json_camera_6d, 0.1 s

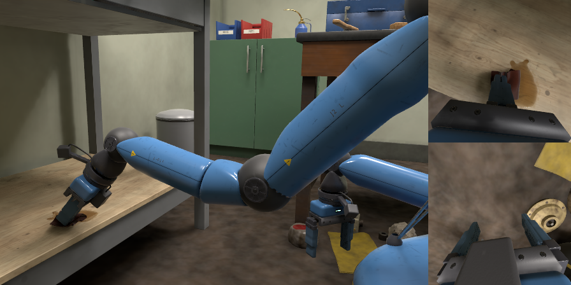R 289 265 918, -1 98 19, 93 -6 35, 94. L -333 167 818, -64 73 26, 18 -19 97, 2. Camera 590, 1 -98 -19
{"right": {"position": [0.289, 0.265, 0.918], "rotation": [-0.357, -0.181, 0.917, 0.934, -0.062, 0.351], "gripper": 0.094}, "left": {"position": [-0.333, 0.167, 0.818], "rotation": [-0.750, -0.662, 0.009, 0.180, -0.190, 0.965], "gripper": 0.002}}

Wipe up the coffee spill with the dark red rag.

{"right": {"position": [0.289, 0.265, 0.918], "rotation": [-0.357, -0.181, 0.916, 0.934, -0.062, 0.352], "gripper": 0.094}, "left": {"position": [-0.334, 0.170, 0.811], "rotation": [-0.752, -0.659, -0.003, 0.163, -0.191, 0.968], "gripper": 0.000}}
